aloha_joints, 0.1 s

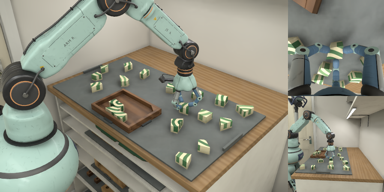R joints 19 43 87 2 44 -23, 534 -187 916, 1 -1 -100, 100 5 1, 36, tips 0 -25 134, 23 15 133, -23 13 133. Torso joints 313. Base. Camera -277 -825 1592, 58 63 -52, 72 -69 -3
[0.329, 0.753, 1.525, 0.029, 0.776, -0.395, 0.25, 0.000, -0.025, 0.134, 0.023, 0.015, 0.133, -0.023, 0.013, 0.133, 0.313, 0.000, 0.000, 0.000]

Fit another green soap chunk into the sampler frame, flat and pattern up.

[0.330, 0.741, 1.526, 0.029, 0.787, -0.396, 0.15, 0.000, -0.015, 0.129, 0.012, 0.006, 0.126, -0.012, 0.007, 0.127, 0.313, 0.000, 0.000, 0.000]
